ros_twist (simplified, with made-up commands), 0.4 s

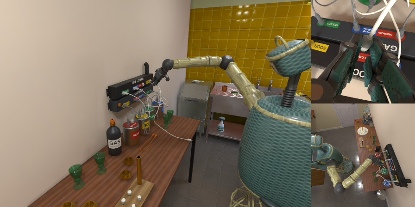R 889 -390 469, 62 -32 -72, 37 93 -10, 15. Base. Camera 335 908 804, 36 -86 -35, -92 -39 1

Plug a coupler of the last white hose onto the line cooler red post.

twist: {linear: {x: 0.176, y: -0.157, z: 0.042}, angular: {x: -0.15, y: -0.13, z: 0.72}}
gripper: {position: 0.000}
cmd_vel: {linear: {x: 0.000, y: 0.000}, angular: {z: 0.000}}
